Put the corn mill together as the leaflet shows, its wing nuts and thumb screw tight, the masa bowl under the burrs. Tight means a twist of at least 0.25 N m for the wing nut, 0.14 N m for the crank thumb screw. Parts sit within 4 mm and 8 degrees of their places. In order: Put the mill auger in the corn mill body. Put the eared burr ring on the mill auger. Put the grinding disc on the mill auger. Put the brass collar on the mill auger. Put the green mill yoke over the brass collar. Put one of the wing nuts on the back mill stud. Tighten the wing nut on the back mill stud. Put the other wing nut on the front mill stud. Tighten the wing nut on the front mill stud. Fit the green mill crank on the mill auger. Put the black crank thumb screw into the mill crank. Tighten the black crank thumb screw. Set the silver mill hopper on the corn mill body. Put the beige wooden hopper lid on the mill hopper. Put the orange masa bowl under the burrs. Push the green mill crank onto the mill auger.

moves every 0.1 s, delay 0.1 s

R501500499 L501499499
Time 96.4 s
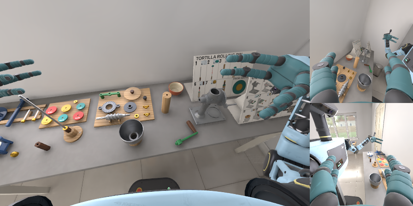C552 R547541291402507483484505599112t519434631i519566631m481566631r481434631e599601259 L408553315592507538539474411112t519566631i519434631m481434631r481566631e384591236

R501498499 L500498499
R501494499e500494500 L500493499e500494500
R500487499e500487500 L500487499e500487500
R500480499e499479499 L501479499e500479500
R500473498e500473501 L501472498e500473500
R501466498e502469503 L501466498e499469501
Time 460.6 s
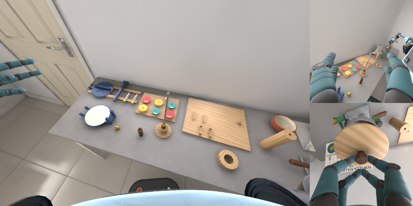C552 R702568265523591536415500553021t519482630i519519630m481505631r481495631e620533217 L408553315592507538539474411112t519566631i519434631m481434631r481566631e384591236

R499506500500500501500
R500506500
R500507500
R499507499
R499507499
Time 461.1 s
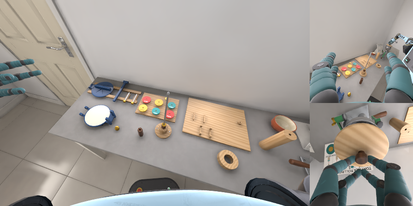C552 R702571265522591536415499553021t519482630i519519630m481505631r481495631e621534217 L408552315592507538539474411112t519566631i519434631m481434631r481566631e384591236

R499506499
R499506499
R499507499
R499507499
R499507499
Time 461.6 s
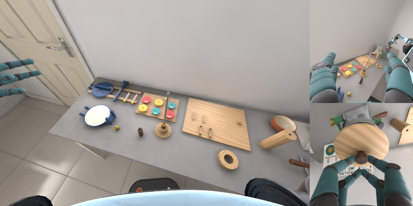C552 R702574265522591536415499553021t519482630i519519630m481505631r481495631e621535216 L408552315592507538539474411112t519566631i519434631m481434631r481566631e384591236

R499506499
R499506499
R499506499
R499507499
R499506499
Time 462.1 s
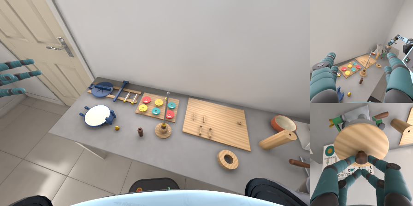C552 R702577265522591536415499553021t519482630i519519630m481505631r481495631e621536216 L408552315592507538539474411112t519566631i519434631m481434631r481566631e384591236

R499504499
hold
R499499499
hold
hold
hold
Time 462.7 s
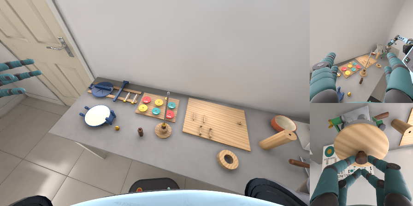C552 R702579265522591535415499553021t519482630i519519630m481505631r481495631e621536215 L408553315592507538539474411112t519566631i519434631m481434631r481566631e384591236

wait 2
Rm500480488r500521488
Rt500506498i500490496m500490495r500510495
Rt500499500i500501500m500501500r500499500
Rt500498500i500502500m500502500r500498500
Rt500496500i500504500m500504500r500496500
Rt500488501i500512501m500518500r500482500
Rt500486501i500513501m500521500r500479500
Rt500493501i500507501
Rt500501500i500499500
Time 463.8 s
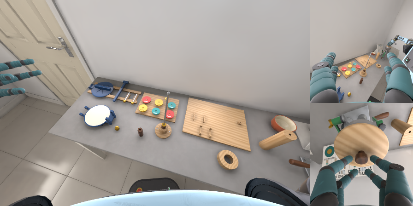C552 R702579265522591535415499553043t519470631i519529631m481520631r481481631e621536215 L408553315592507538539474411112t519566631i519434631m481434631r481566631e384591236

Ri500497500
hold
R497490495500499499500r500499500
R494477490
R492470489497491495500
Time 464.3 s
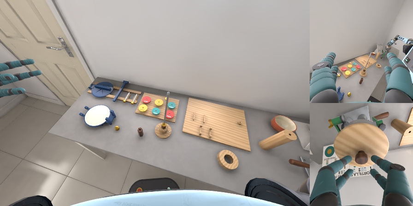C552 R702578265522591536415499553042t519471631i519529631m481529631r481471631e621536215 L408553315592507538539474411112t519566631i519434631m481434631r481566631e384591236

R491473492492481490500
R493482496488471485500
R494489499485466483500
R496493502484463482500
R496494502483463482500
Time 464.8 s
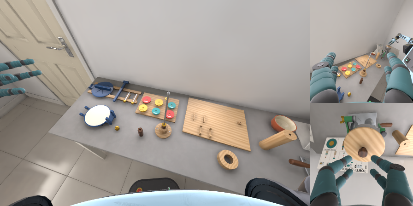C552 R700569263525591532406516529042t519471631i519529631m481529631r481471631e618532212 L408553315592507538539474411112t519566631i519434631m481434631r481566631e384591237

R496494501483462483500
R496494501482463484500
R496495501481462484500
R496495501480463485500e498498497
R496495501480462485500
